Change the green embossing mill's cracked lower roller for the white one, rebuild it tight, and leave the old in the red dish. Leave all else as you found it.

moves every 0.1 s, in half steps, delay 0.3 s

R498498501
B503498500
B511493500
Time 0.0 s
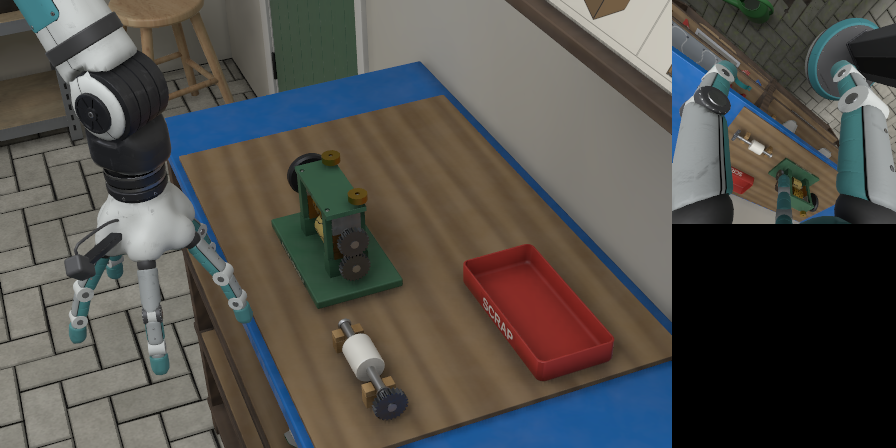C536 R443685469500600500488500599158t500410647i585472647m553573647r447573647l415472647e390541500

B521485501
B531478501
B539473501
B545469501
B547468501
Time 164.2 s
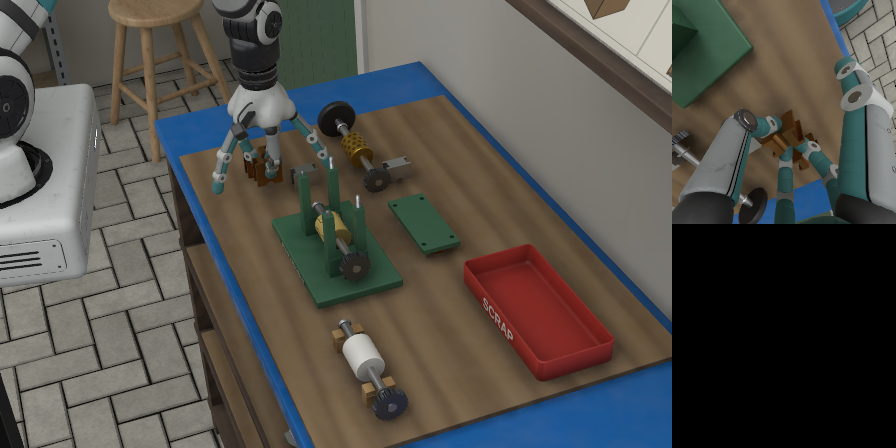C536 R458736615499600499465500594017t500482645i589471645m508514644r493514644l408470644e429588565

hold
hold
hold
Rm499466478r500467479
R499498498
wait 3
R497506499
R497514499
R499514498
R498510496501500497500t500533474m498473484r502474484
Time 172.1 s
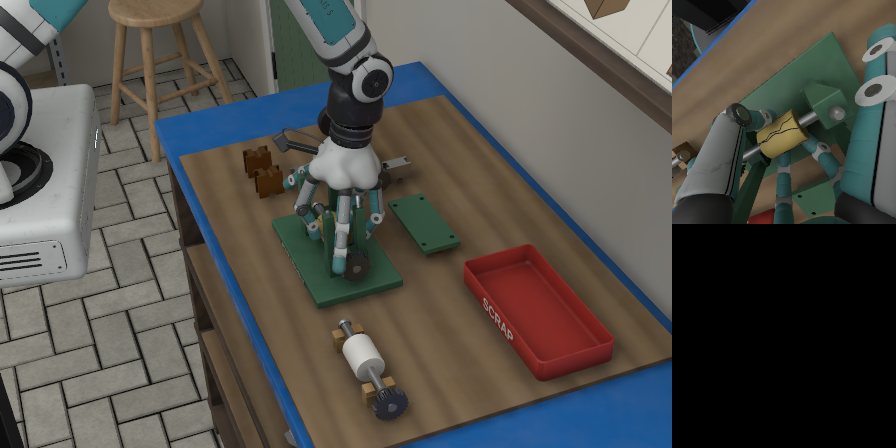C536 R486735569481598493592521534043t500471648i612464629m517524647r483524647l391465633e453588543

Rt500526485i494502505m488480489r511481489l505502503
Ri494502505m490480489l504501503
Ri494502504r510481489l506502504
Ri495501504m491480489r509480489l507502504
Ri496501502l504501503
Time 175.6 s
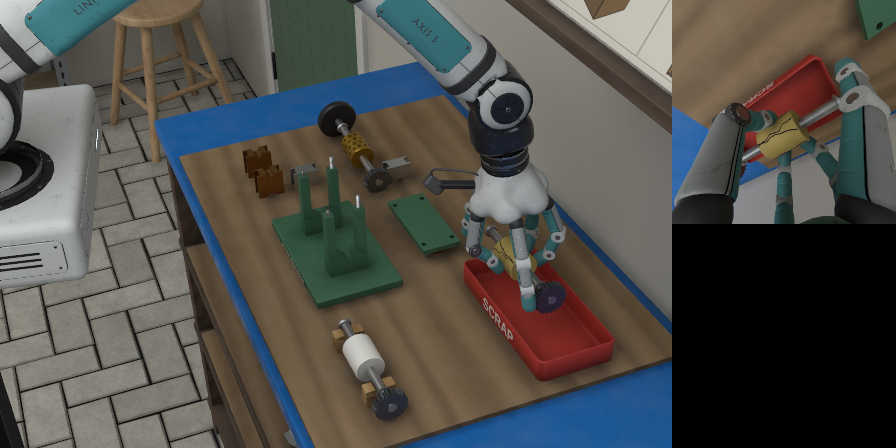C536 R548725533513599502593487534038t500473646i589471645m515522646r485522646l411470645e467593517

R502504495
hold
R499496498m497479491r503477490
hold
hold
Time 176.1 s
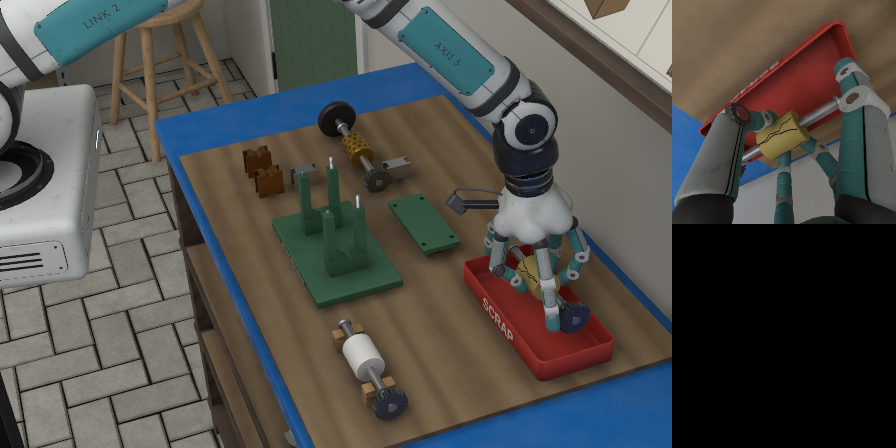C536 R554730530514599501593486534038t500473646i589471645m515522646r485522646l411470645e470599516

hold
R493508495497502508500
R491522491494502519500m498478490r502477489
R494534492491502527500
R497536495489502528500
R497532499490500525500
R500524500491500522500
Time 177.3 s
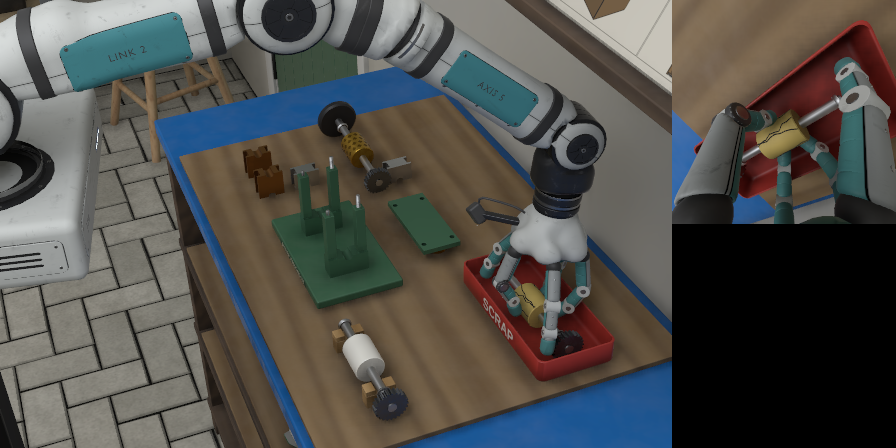C536 R553741528486599491593516532038t500473646i589471645m515521646r485522646l411470645e478622518

R499496498
Rr500477489
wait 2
R499498498t500523487m499482493r500480491
R499500498t500510496m499493498r501493497
Rt500501500m500501500r500501500
R496500497t500499500
Rm501500500r499500500
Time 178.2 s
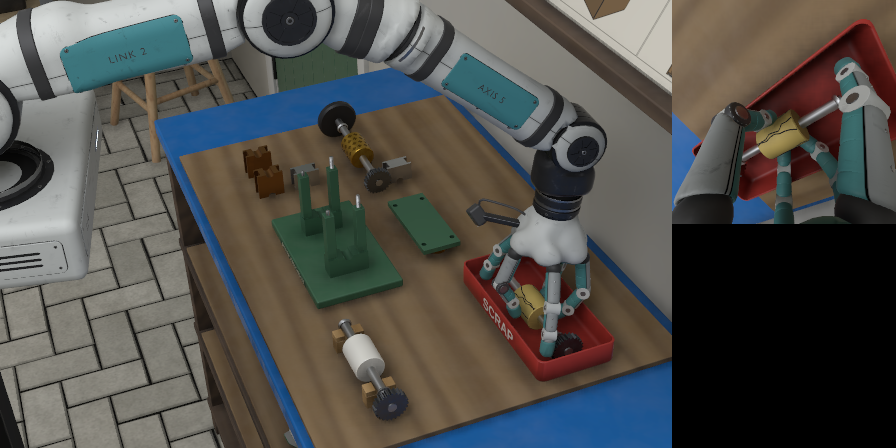C536 R553741528486599491593516532038t500472646i589471645m515521646r485522646l411470645e478623518

Rm501500500r498500500
Rt500498500i502499499m502502500r497501500l498499499
Rt500497500m503503500r497502500
Rm504503500r497502500
Rr499501500
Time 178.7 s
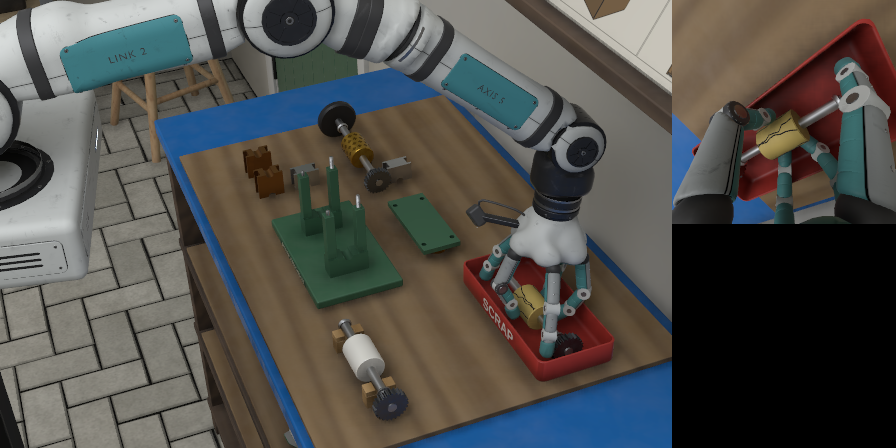C536 R553741528486599491593516532042t500470647i589471645m516523646r484524646l411470645e478623518

Rm503503500
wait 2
R497488499504500496500m502503501
R497472499508500489500m502504501
R498458496512500483500t500497500i511497494m503505501r498503500l490497495
R496454496512500480500t500496500i513496492m501502501l487497492
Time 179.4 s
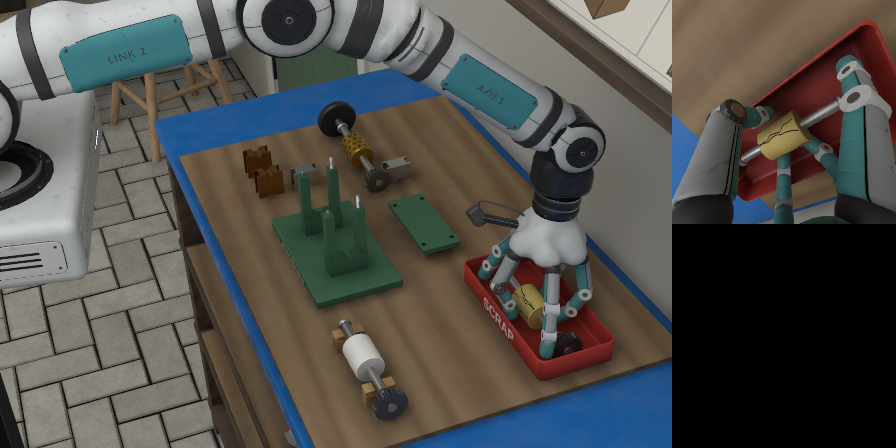C536 R553741528486599491593516532048t500467647i591471645m519525645r481526646l409470644e478622518

R487458491509500487500i516495489r498503500l487497492
R476468488503500496500i511496492l488497491
R461478484499500503500i509497492
R442482478496500506500i505498495l493498495
R424484469497500508500i503499497l496498497
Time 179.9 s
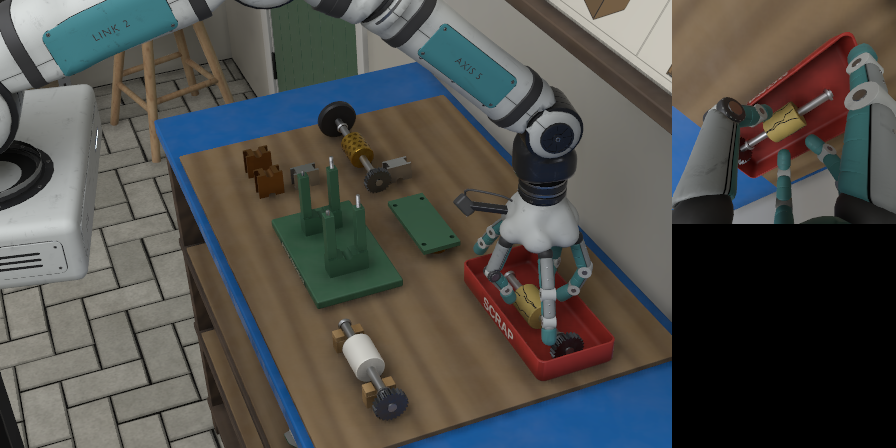C536 R552732528500600500594500533056t500464647i603467638m522529647r480528646l398467638e473605515

R412486464498498510500i503499498l497499498
R404490461496498511500
R401492460496500511500
R401494460496500511500
R404496461496500511500
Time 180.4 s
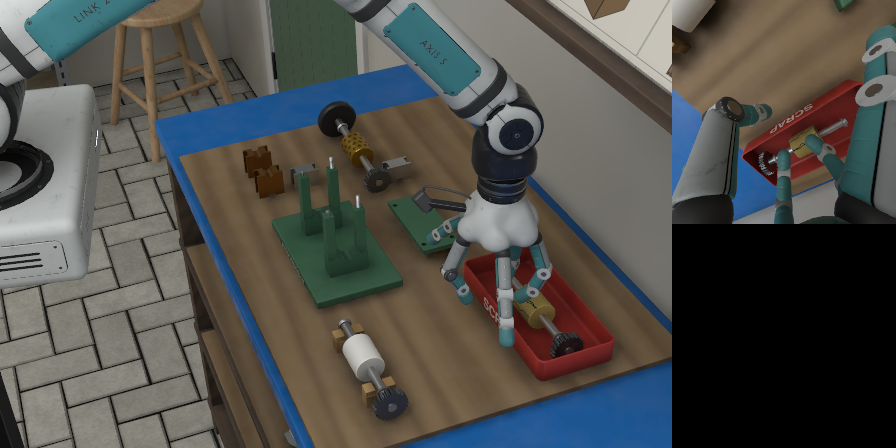C536 R535728522495600498594506533057t500463647i612464629m521529647r479529646l388463630e467592513

R410498465496500511500
R421500468496500509500
R435500473497500508500
R446498478499500507500
R461498484498500505500
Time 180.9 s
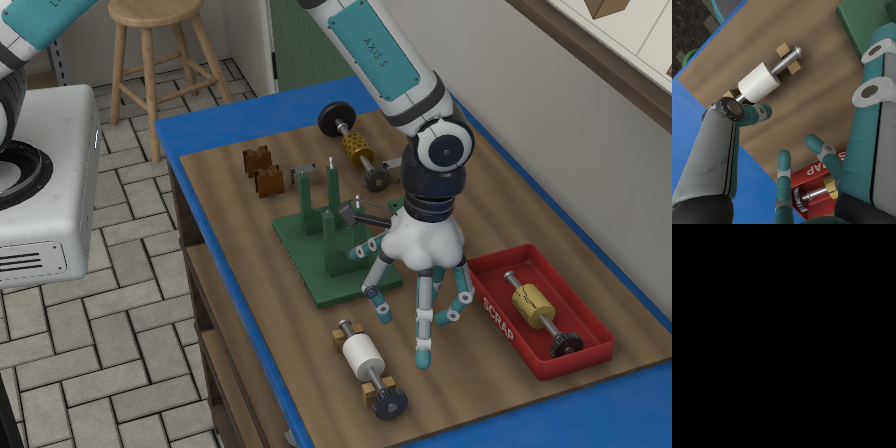C536 R509727511486599495593515533057t500463647i613463629m521529647r479529646l388464630e460581509

R474498488
R486500494
R494500496
hold
hold
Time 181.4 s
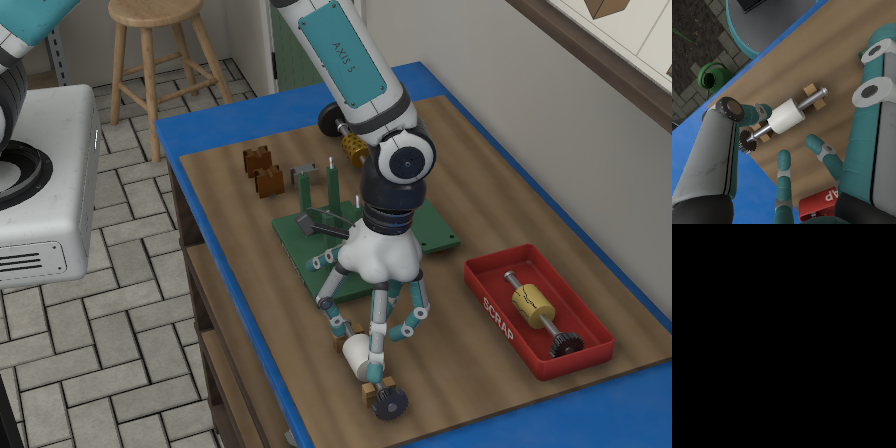C536 R496727506481598493592520533057t500463647i613463629m521529647r479529646l388464630e457578507

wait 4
R497500499
hold
hold
hold
R498510501500498500500
R498522501
R498534501
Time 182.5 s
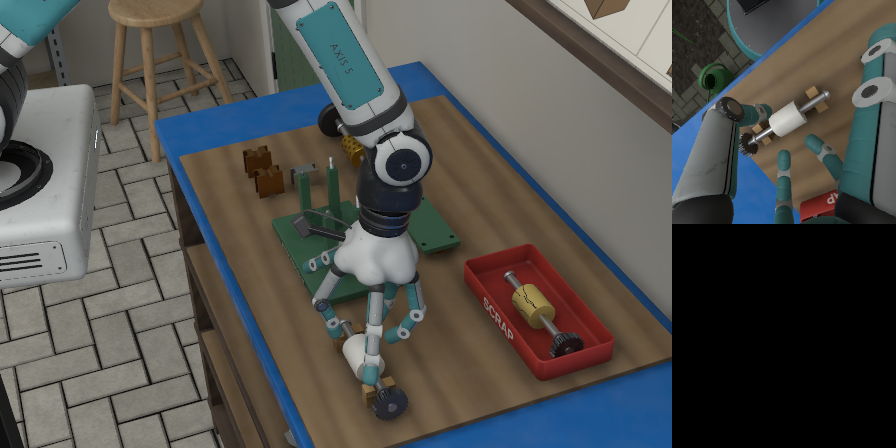C536 R496727506481598493592521533057t500463647i613463629m521529647r479529646l388464630e457578507

R498540501
R497538499
R499532498
R499524498
R499516498
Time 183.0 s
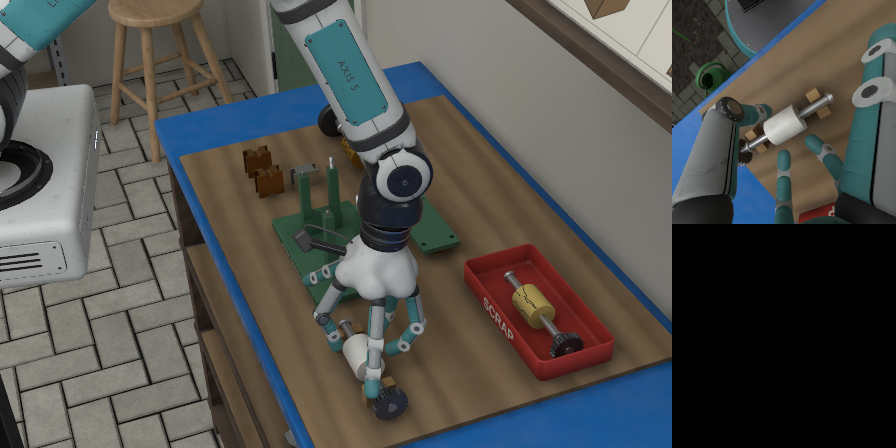C536 R496734507480598493592521534057t500463647i613463629m521529647r479529646l388464630e461582507

R497508499
hold
hold
Rt500502500m498498500r500499501
Rt500505500m496495500r502497501
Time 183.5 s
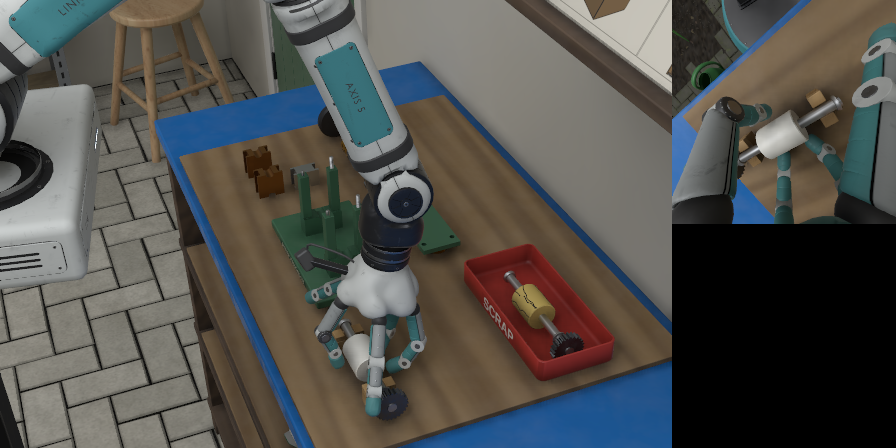C536 R496740507480598493592521534057t500463647i613463629m521529647r479529646l388464630e464587508

Rt500505500r503496500
Rt500505500m496495500r503495500
Rt500505500m496495500r504495500
Rt500505500m496495500r503496500
Rt500501500m500499499r504495500
Rt500506497i499500501m497494497r503495498
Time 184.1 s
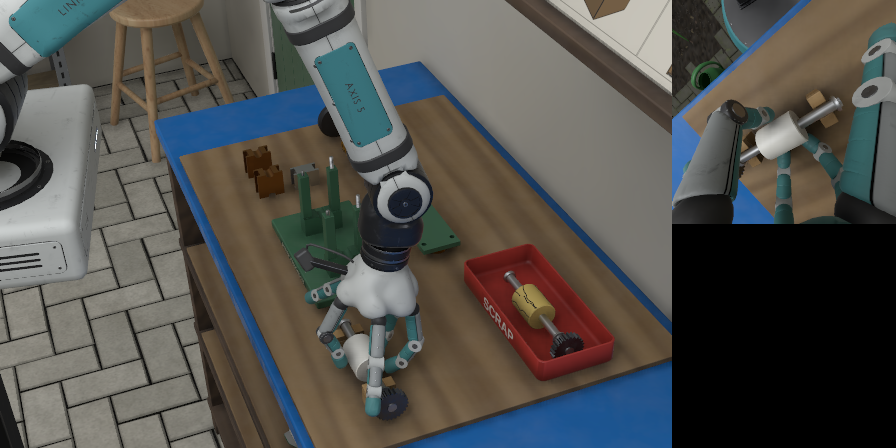C536 R496740507481598493592521534047t500469647i613463629m518525647r481526647l388464630e464587508

Rt500516492i497501503m491487493r508489494l502500501
Rt500526486i494502505m487481488r512482488l505501504
Rt500527484i493502506m486480487r513481487l507502506
Rt500526485i494502505m488479487r511481488l505502504
Ri494502505m489479488l504501503
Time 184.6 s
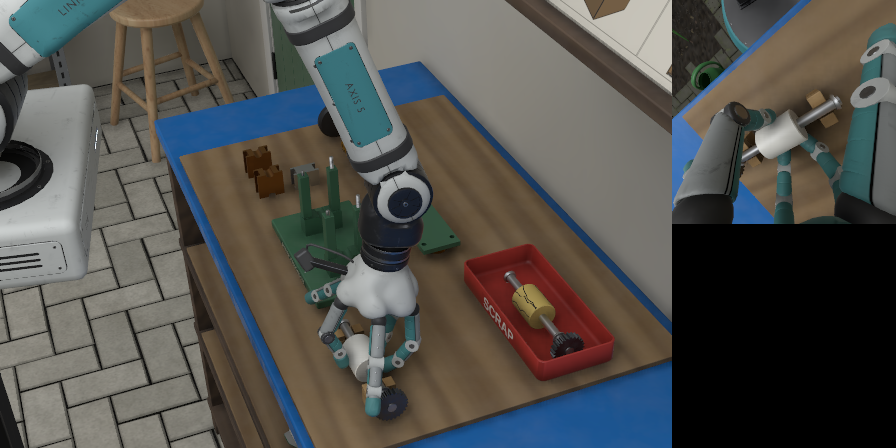C536 R496741507481598493592521534039t500471647i612464630m515522647r485522647l389464631e464587508

Ri494502505r510480489l503501502
Ri494502504r509480489l503501502
hold
Rm491478489l503501502
R499496498i496501502m491478488l503501502
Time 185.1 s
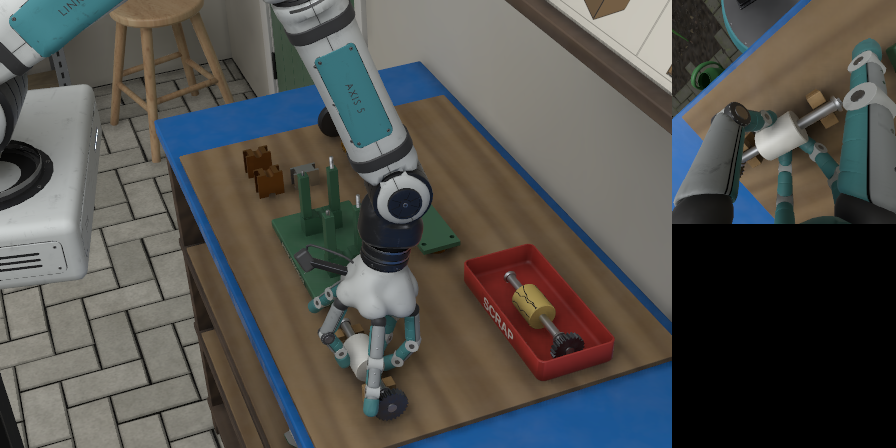C536 R496741507481598493592521534036t500473646i603467638m513522646r486522646l398467639e464587508

Ri495502503l503501502
Ri495502503m491478488r508479488
R499496498i496501502
hold
Ri497501501m492477488
R497488499
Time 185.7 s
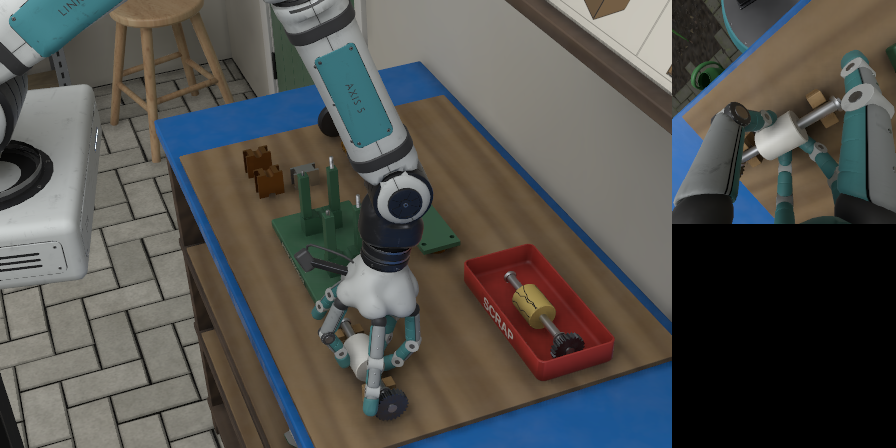C536 R496741507481598493592521534036t500473646i595470643m513522646r486522646l403468642e464587508

R497474499i497501501m493477488r507479488
R498458501
R497444508
R496436522
R492432542498500501500
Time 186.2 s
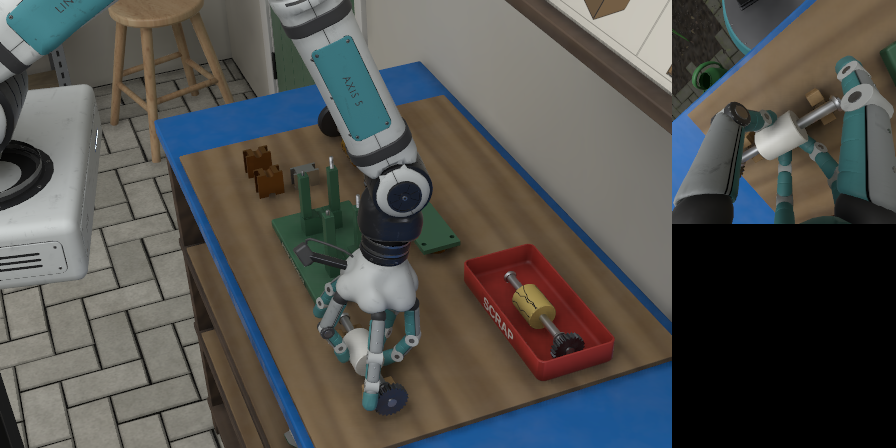C536 R495737507481598493592521534036t500473646i590471645m514521646r486522646l403468642e463585508

R489432564m493477488r506478489
R484434580
R482436590497500499500
R484440593
R483446596
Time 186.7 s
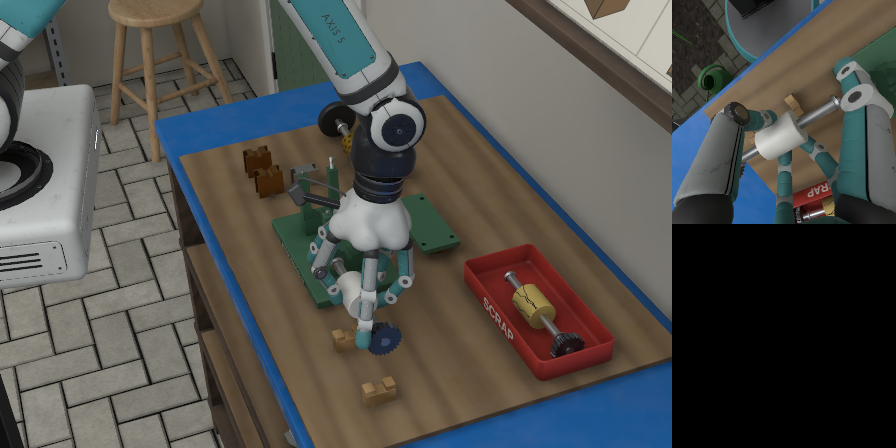C536 R494720518481598492592521534036t500472646i589471645m514521646r486521646l403468642e453574512

R484452598500500500500m494477488r505478489
R484456598
R483462596500500500500
R484470589
R486480579500502500500m495477489r505478489
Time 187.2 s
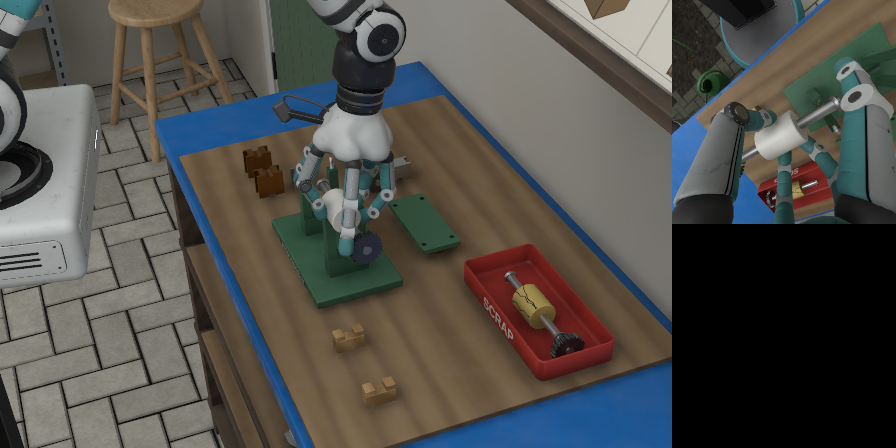C536 R490706544481598490592521533036t500472646i589471645m514521646r486521646l403468642e441567523

R489490562
R490502547500500500500
R493510530
R496516513
R498514501m496477489r504478489
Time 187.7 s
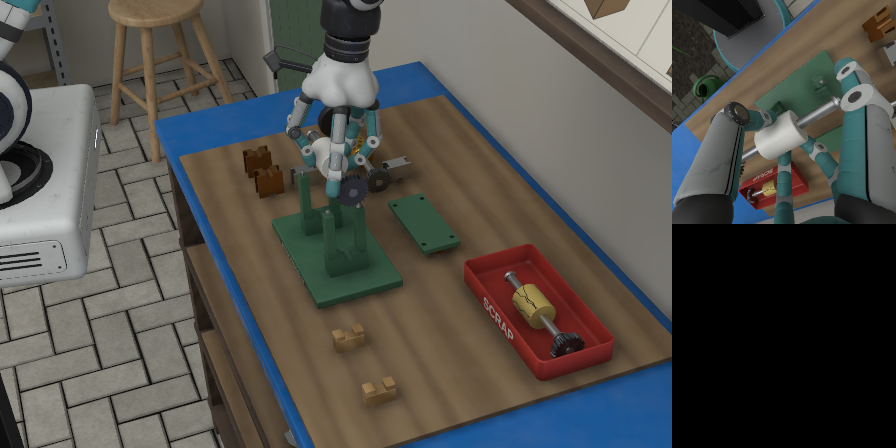C536 R486701566482598490592521532036t500472646i589471645m514521646r486521646l403468642e437568532

R499506498
hold
hold
Rm497477489r503478489
hold
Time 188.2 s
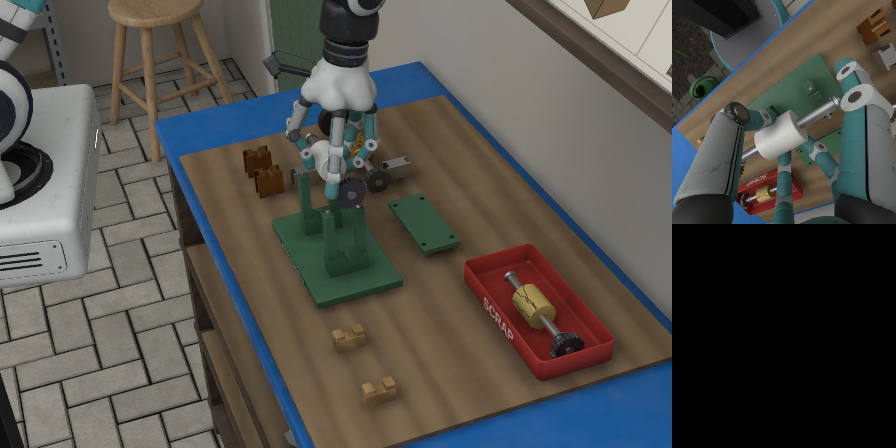C536 R486705569481598490592521533037t500472646i589471645m514521646r486521646l403468642e439570535

hold
R497510499
R496526502
R498544501t500527485r502478490
R499556498
R498566496
R498568496
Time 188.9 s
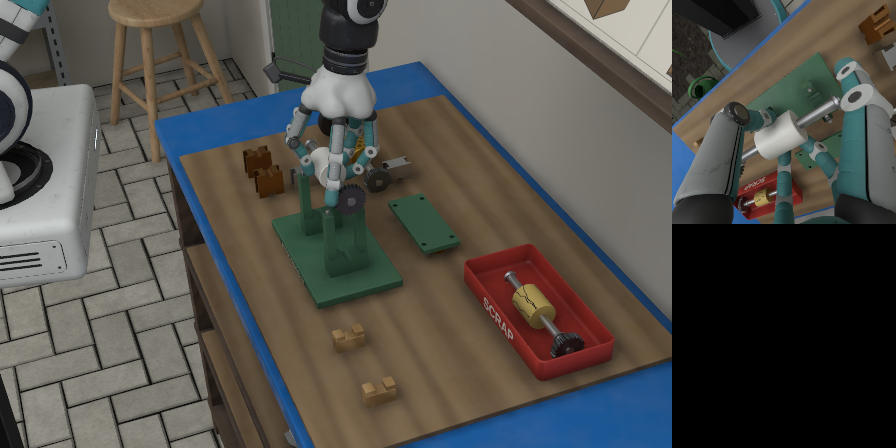C536 R486709570481598490592521533037t500472646i589471645m514521646r486521646l403468642e440572536

R498562496m498477490r501478490
R499552498502500499500
R497538499
R497526499
R499518498
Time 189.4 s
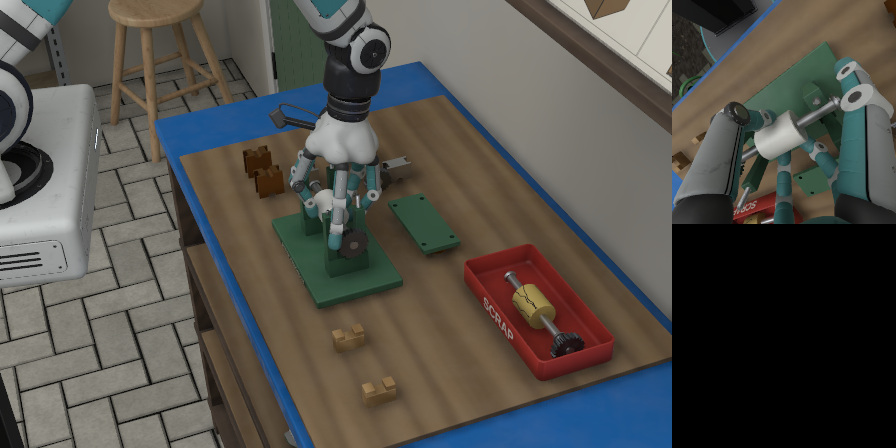C536 R486727570481598490592521533037t500472646i589471645m514521646r485521646l403468642e448582542

R498514496
R498512496
R499508498
R497504499
Rm499477490r500478490
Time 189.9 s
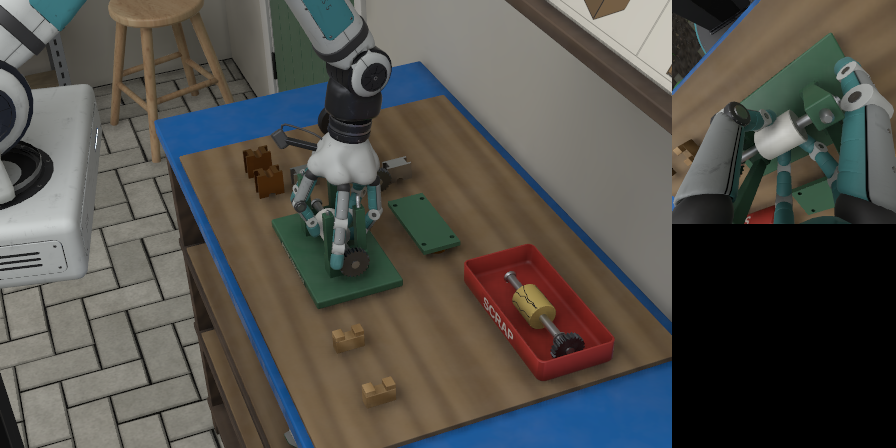C536 R486735570481598490592521533037t500472646i589471645m514520646r485521646l403468642e452587544

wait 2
R496498497t500515493m497489496r503490496
Rt500501500m500499500r501500500
Rt500499500m501500500r499500500
Rm501500500r499500500
Rt500499499r499500499
Rm501500499r498500499
Rt500495500i502499499m504503500r496503500l499499499
Rt500493500i512496494m508508499r493507500l492497494
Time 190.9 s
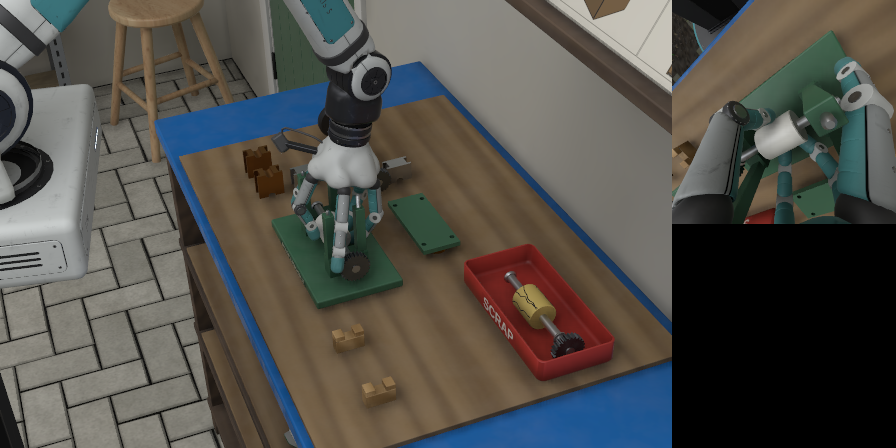C536 R486736570481598490592521533041t500470646i589471645m515523647r485523646l403469642e452588544

Ri516495491m508508500r493507501
Rt500498500i515495490m504505500r497504500l486495489
Ri511496492l488496489
Ri509497493m499499500l488496488
Ri506498495l490496489
Ri503499497l492497491
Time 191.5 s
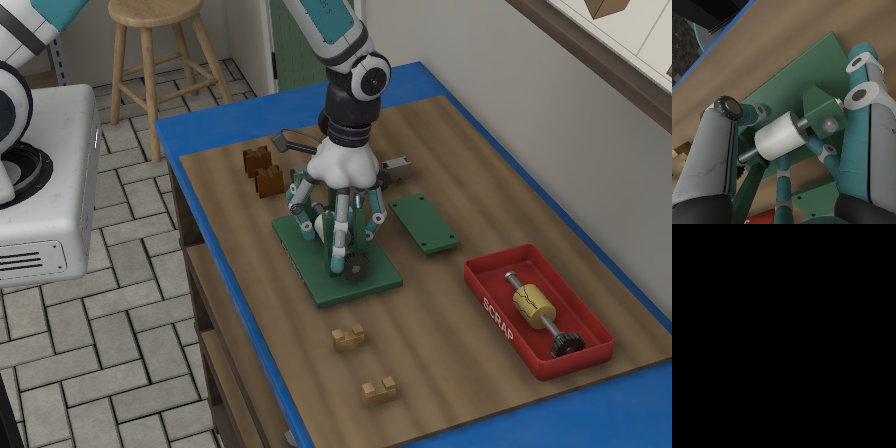C536 R485736570481598490592521533059t500463646i603467637m522530646r478530646l394466636e452588544

Rl495498494
Rl503501503
Ri503499497l504502505
R499490498
R499476498
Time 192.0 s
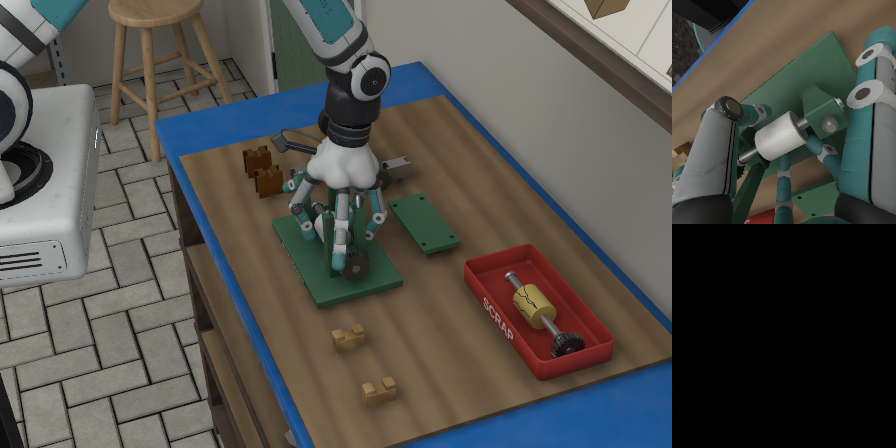C536 R485736570481598490592521533057t500463646i611464631m521529646r479530646l383462624e452588544

R499458498
R498442496l501500501
R498434496t500499500m501501500r499501500
R499432498
R497432499
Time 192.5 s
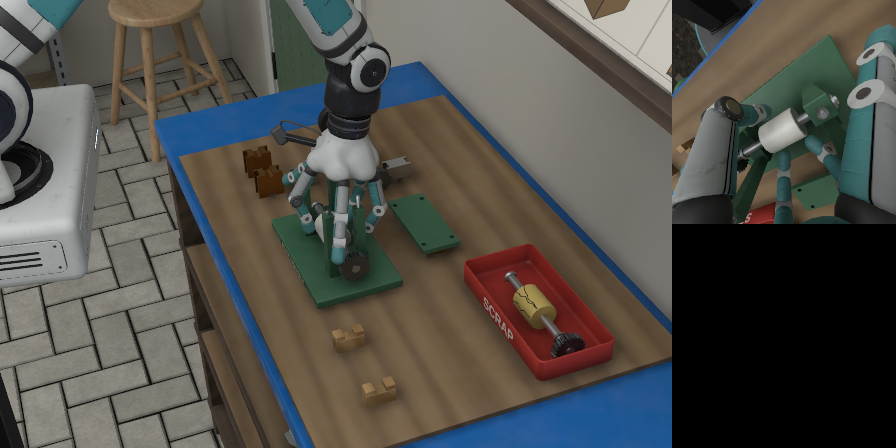C536 R486731570482598490592521533057t500463646i612463630m521529646r479530646l386463629e450585543

R497432499
R496436502500498500500
R494448505500492500500
R487462518502480499500
R476474532503466496500
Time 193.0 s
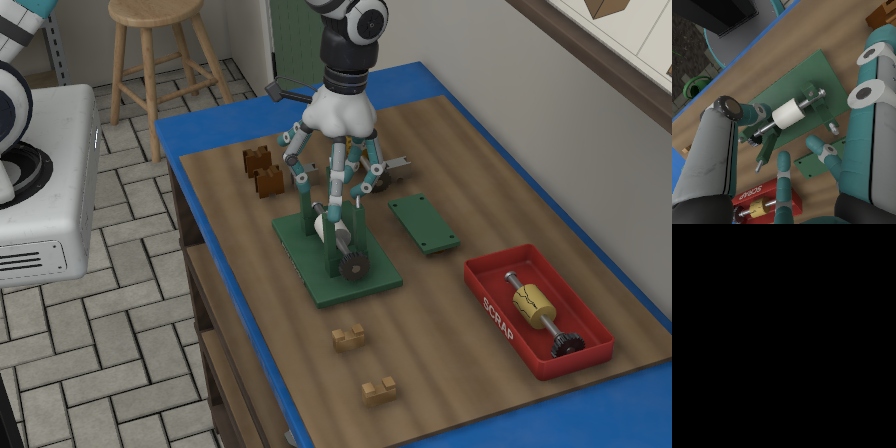C536 R485713570482598491592520533059t500462646i612463630m522530646r478531646l387463629e443574538

R464488549504448494500
R455502565506432495500
R449516577508420494500
R446528583511412495500
R444538584512410496500
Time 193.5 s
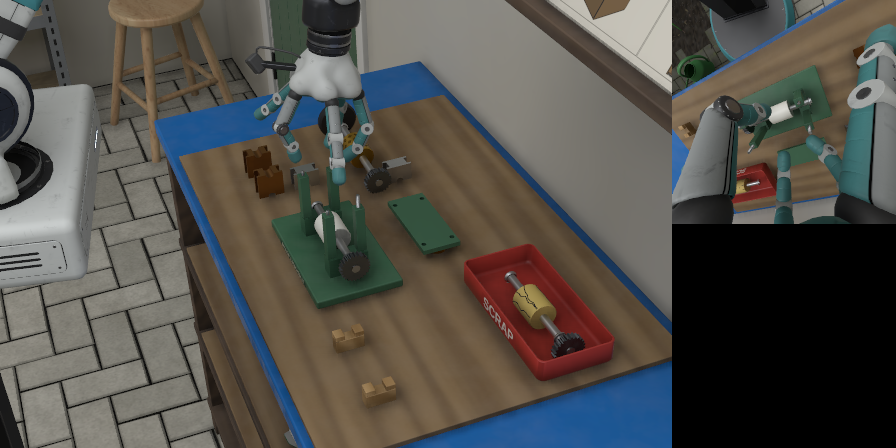C536 R481705577487598488581517556060t500462646i612463630m522530646r478531646l387463629e435569539

R445544582513414498500
R450546574513420500500
R456548565512430501500
R464546552510444502500
R472542539506458504500
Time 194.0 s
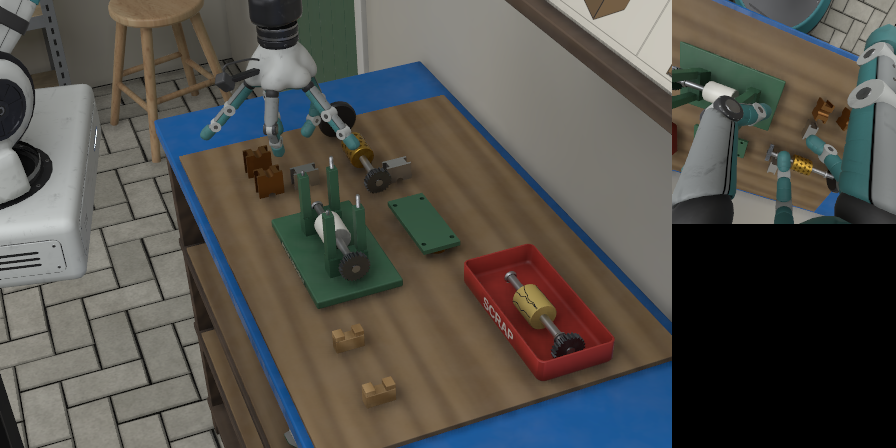C536 R467713600500600492516508598060t500462646i612463630m522530646r478531646l387463629e428573551

R483536524504472503500
R490528512503484501500
R495518503
R497506499502498499500
hold
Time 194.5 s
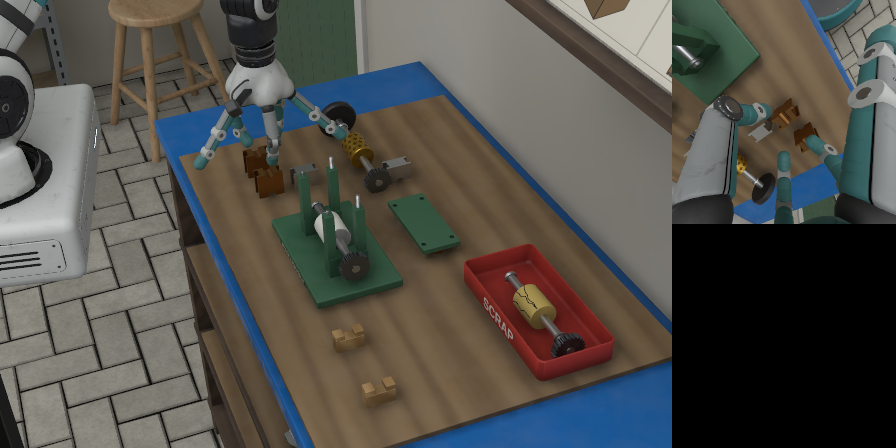C536 R459726614500600499468501595060t500462646i612463630m522530646r478531646l387463629e427582561

hold
hold
hold
R499506498t500503500i501500499m498498500r501498500
R499514498t500504500m496495500r504495500
R499522498t500504500m498497500r505493500
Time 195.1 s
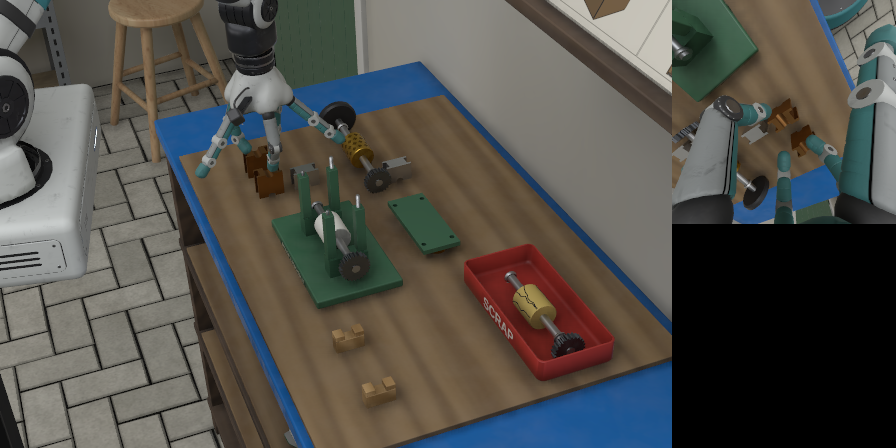C536 R458728614500600500465501594060t500462646i612463630m522530646r478531646l387463629e427583562

R499526498t500504500m498497500r502497500
R497524499t500504500m498497500r503497500
R496522497t500504500r502498500
R498520496t500501500m500500501r500499500
R498518496t500511496i500500499m494492497r506492497l502500501
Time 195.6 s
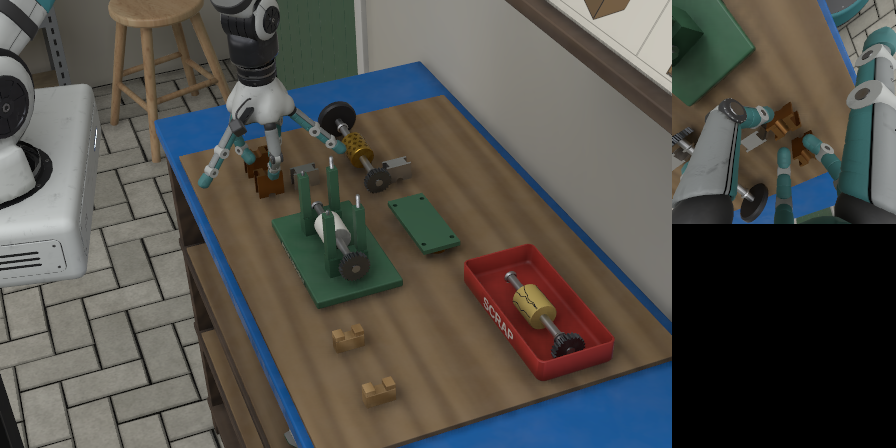C536 R458734615500600499465501594048t500468646i611464631m519526646r481525646l387463629e429586564

R499514498t500501500i502499498m500499500r500499500l501500500
R500508500t500504499i502499498m497496499r502497499
R499504498t500496502i504499496m501502501r498503501l498500499
Rr499502501
hold
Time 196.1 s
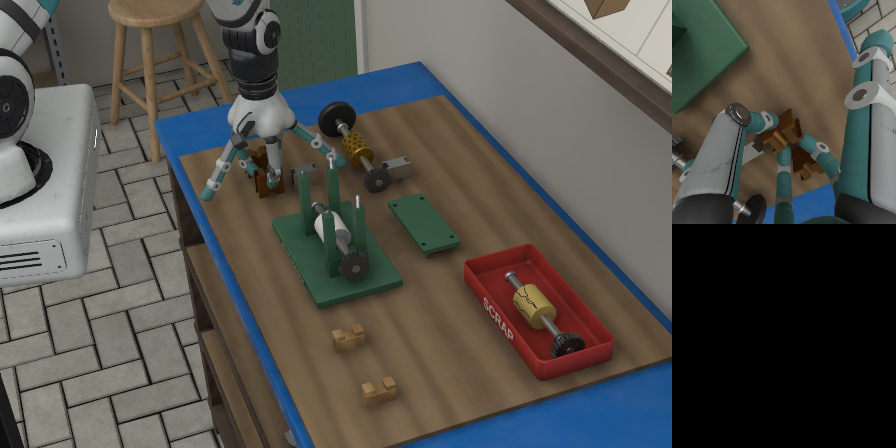C536 R458739614500600499465501594036t500475645i610464632m516522645r485521645l389464630e430590567

Rt500500501i502499498m500500501r500500501
Rt500504501m498497501r502497501
hold
Rt500506500m497496500r503496500
Rt500506500m497495500r504495500
Rt500506500m497495500r504495500
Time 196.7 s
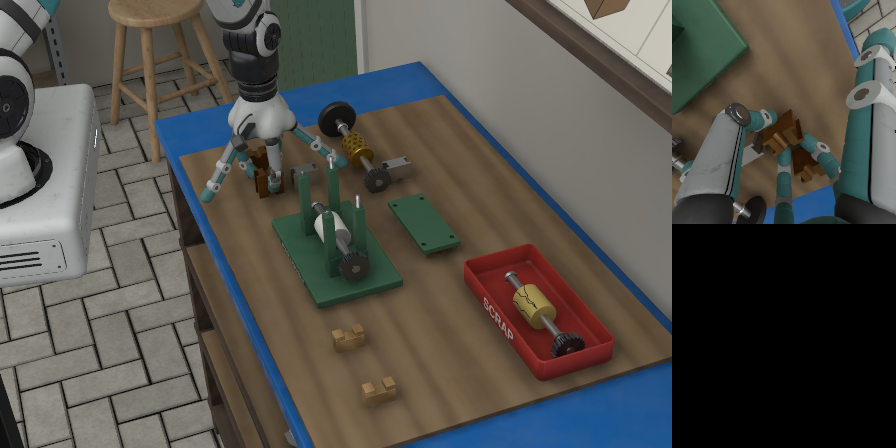C536 R458740614500600500465501594039t500473647i611464631m516522647r484522647l387464629e430591567

Rt500506500m497495500r504495500
Rt500502499m499499499r501498499
Rt500518489i500500499m490486491r509486491l502500501
Rt500533474i497501502m482475478r517475478l504501504
Rt500541462i495502505m478468469r522467468l506502505
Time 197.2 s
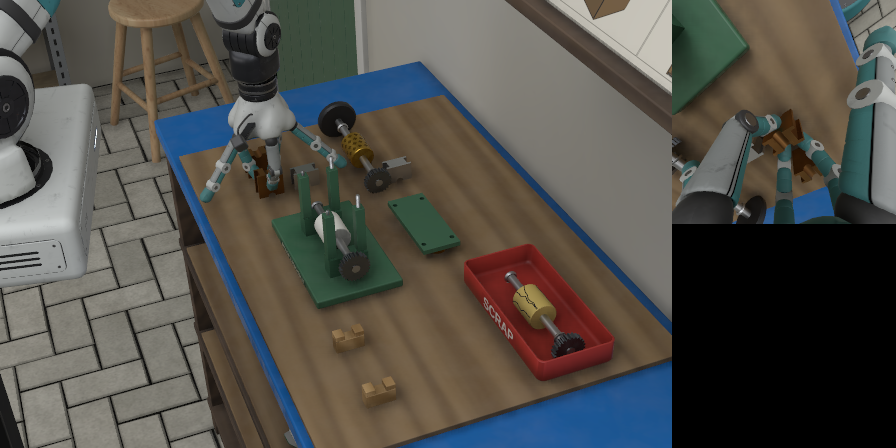C536 R458739614500600500465501594024t500481648i611464631m512517648r489517648l387464629e430591567

Ri495502504m482468471r519468470l506502505
Rt500539464i496502503m485469473r516468472l506502505
Ri496501503m485468473l506502505
Ri494502504m486468473r515467472l506502504
R499494498l506502504
